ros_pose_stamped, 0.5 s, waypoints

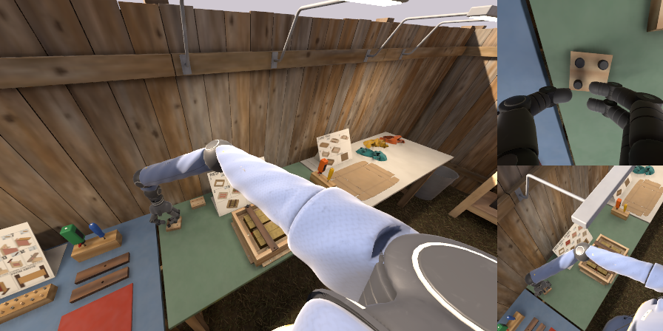R 881 105 67, -1 0 -100, -21 -98 0, 24, tips 0 -24 159, 15 23 160, -15 22 160. Base. Camera 137 -42 934, 71 -38 -60, -47 -88 0
pose: {position: {x: 0.8812, y: 0.1050, z: 0.0665}, orientation: {x: 0.994, y: -0.107, z: -0.004, w: 0.002}}
gripper: {position: 0.0244}
thumb: {thumb_x: 0.0000, thumb_y: -0.0243, thumb_z: 0.1588}
index: {index_x: 0.0152, index_y: 0.0228, index_z: 0.1597}
middle: {middle_x: -0.0152, middle_y: 0.0223, middle_z: 0.1597}
base: {forward: 0.0000, left: 0.0000, turn_left: 0.000}

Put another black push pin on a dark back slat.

pose: {position: {x: 0.8836, y: 0.1117, z: 0.0657}, orientation: {x: 0.994, y: -0.114, z: 0.002, w: -0.001}}
gripper: {position: 0.0248}
thumb: {thumb_x: 0.0000, thumb_y: -0.0246, thumb_z: 0.1587}
index: {index_x: 0.0152, index_y: 0.0229, index_z: 0.1596}
middle: {middle_x: -0.0152, middle_y: 0.0225, middle_z: 0.1596}
base: {forward: 0.0000, left: 0.0001, turn_left: 0.000}
